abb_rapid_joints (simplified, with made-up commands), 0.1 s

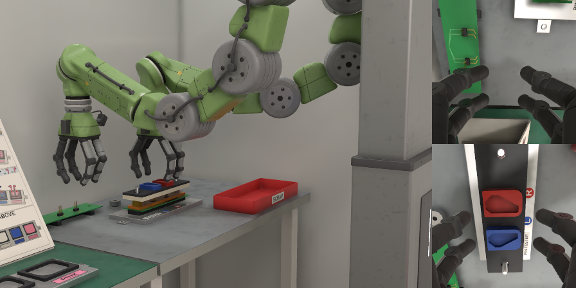R joints -26 -2 53 57 126 139 -27, 485 1 97, 0 -1 -100, -100 0 0, 69, tips 18 -43 147, 18 43 146, -18 43 147, -18 -43 147. L joints 0 14 29 73 115 154 115, 554 196 114, 0 0 -100, -100 0 0, 33, tips 18 25 146, 18 -24 146, -18 -25 147, -18 25 146. Torso joints 746. Base. Camera -468 1256 407, 52 -84 -15, -85 -53 0
T_ROB_R: MoveAbsJ [-26.4,-1.6,52.8,57.2,126.2,139.4,-27.1], v10, fine, tool0;
T_ROB_R: g_MoveTo 69.3;
T_ROB_R: Set_thumb [18.4,-42.8,146.7];
T_ROB_R: Set_index [18.4,42.5,146.3];
T_ROB_R: Set_middle [-18.4,42.5,146.7];
T_ROB_R: Set_ring [-18.4,-42.5,146.5];
T_ROB_L: MoveAbsJ [-0.2,13.6,28.7,73.0,115.2,153.7,115.4], v10, fine, tool0;
T_ROB_L: g_MoveTo 33.4;
T_ROB_L: Set_thumb [18.5,24.9,146.5];
T_ROB_L: Set_index [18.4,-24.4,146.5];
T_ROB_L: Set_middle [-18.4,-25.1,146.8];
T_ROB_L: Set_ring [-18.4,25.0,146.3];
Set_torso [746.5];
Set_base [0.0,0.0,0.0];

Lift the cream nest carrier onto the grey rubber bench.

T_ROB_R: MoveAbsJ [-26.3,-0.8,48.4,58.3,129.5,134.8,-23.9], v200, fine, tool0;
T_ROB_R: Set_thumb [18.4,-43.0,146.7];
T_ROB_R: Set_index [18.4,42.9,146.4];
T_ROB_R: Set_middle [-18.4,42.9,146.8];
T_ROB_R: Set_ring [-18.4,-42.9,146.5];
T_ROB_L: MoveAbsJ [-0.2,13.7,28.6,72.9,115.2,153.6,115.4], v10, fine, tool0;
T_ROB_L: Set_thumb [18.5,25.1,146.5];
T_ROB_L: Set_index [18.4,-24.7,146.6];
T_ROB_L: Set_middle [-18.4,-25.5,146.3];
T_ROB_L: Set_ring [-18.4,25.4,146.3];
Set_base [0.1,0.0,0.0];
